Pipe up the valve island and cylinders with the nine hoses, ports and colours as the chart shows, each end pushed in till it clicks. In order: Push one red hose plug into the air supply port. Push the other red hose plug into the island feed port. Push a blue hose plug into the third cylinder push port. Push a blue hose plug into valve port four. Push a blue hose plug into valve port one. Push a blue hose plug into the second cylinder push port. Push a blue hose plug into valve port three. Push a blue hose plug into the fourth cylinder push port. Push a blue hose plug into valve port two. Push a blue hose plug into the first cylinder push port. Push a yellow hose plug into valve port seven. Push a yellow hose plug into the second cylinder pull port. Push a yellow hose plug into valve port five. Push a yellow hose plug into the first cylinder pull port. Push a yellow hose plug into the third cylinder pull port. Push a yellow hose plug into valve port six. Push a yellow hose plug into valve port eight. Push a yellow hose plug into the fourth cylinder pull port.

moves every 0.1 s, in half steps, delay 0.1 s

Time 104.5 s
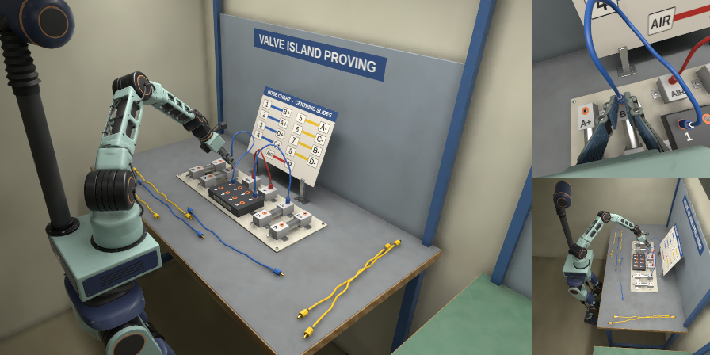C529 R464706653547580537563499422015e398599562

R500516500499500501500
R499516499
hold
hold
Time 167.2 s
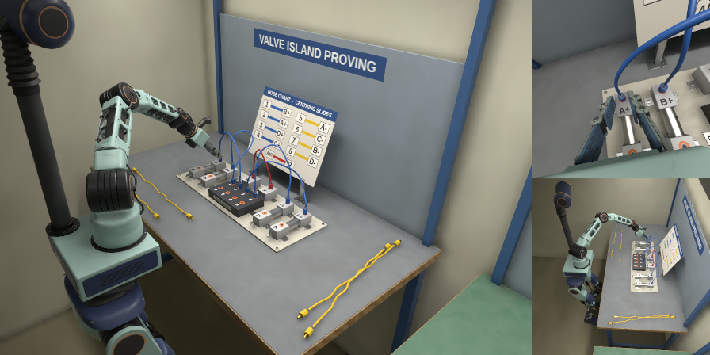C529 R447704668547576544567501426030e386608565

R478468439479476519500
R481484442478476517500
R485488444478474517500
R485490444476474516500
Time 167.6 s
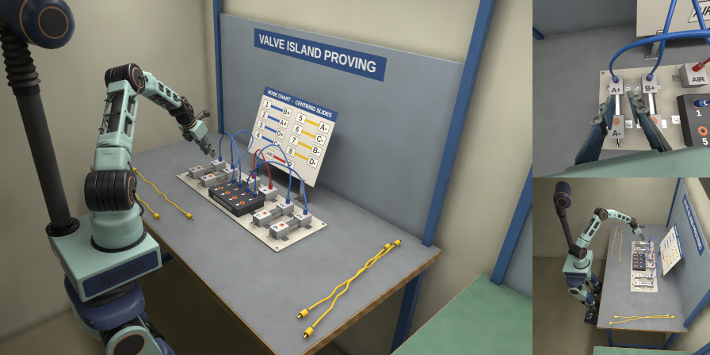C529 R441697655531587539579500439030e397590556

R488492444476474516500
R487494445475474514500
R489494445475474514500
R488498446473476513500
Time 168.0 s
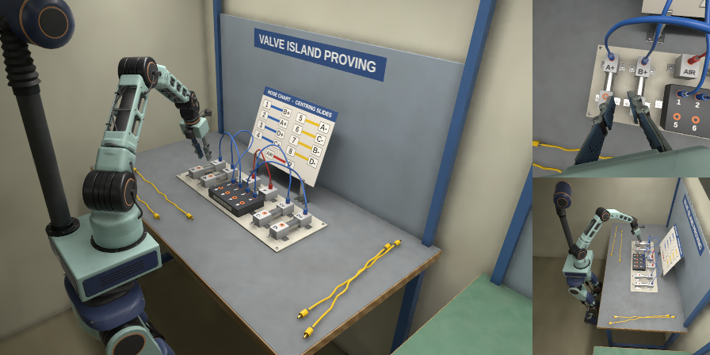C529 R438694643514595528590499456030e409583550

R489498448473476510500
R488498446472474509500
R488500446473474507500
R489502448473476507500
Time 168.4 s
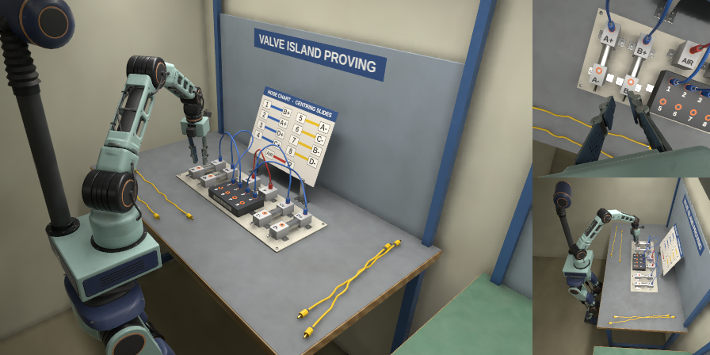C529 R435693631503599510597499474030e415583548

R487500448472476506500
R487500448472474503500
R487500448473474502500
R487502448472474500500
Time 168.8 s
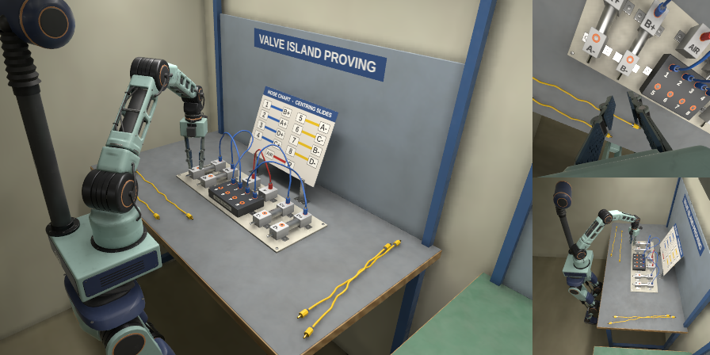C529 R432693620499600490600500493030e417584549

R487504448473476499500
R485504449472476498500
R485504449473474496500
R487506451474474495500
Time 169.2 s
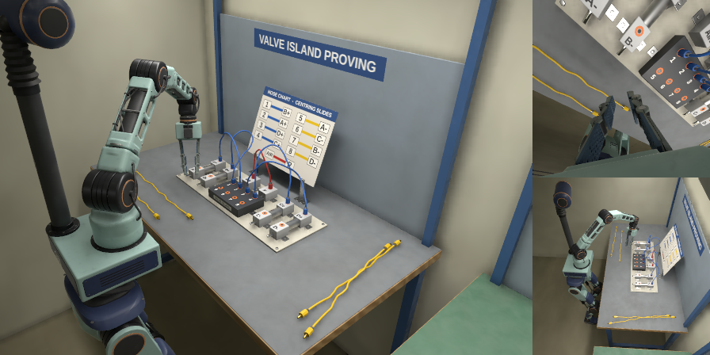C529 R429694608504595470599500513030e415586551

R487508448473476493500
R487510451473476493500
R488512452474476492500
R488516452474474489500
